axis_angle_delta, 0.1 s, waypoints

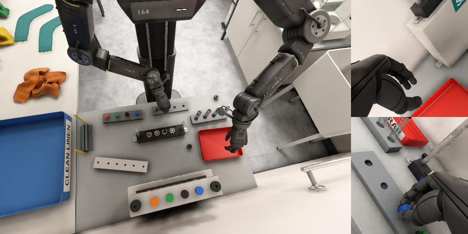R 231 -6 29, 3 1 -100, 94 34 3, 7, tips 13 29 105, 20 48 106, 6 48 106, -8 34 56, -18 33 50. L 511 204 193, 0 0 -100, -98 17 0, 20, tips 13 -23 104, 20 -56 106, 6 -56 105, -8 -34 55, -18 -33 50. Base. Camera 591 -86 829, -34 14 -93, 20 98 8

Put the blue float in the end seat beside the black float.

right position: -0.1 0.0 0.0; rotation: -0.21 0.22 -0.95 0.4; gripper: 0.0; thumb: 0.1 1.0 -0.3; index: -0.1 -0.3 -0.2; middle: -0.1 -0.4 -0.2; ring: 0.0 0.0 -0.2; little: 0.0 0.0 -0.1
left position: 0.1 0.0 0.0; rotation: 0.57 -0.05 -0.82 0.3; gripper: 2.0; thumb: 0.0 0.0 0.0; index: 0.0 0.0 0.0; middle: 0.0 0.0 0.0; ring: 0.0 0.0 0.0; little: 0.0 0.0 -0.1
base: 0.1 0.0 0.0
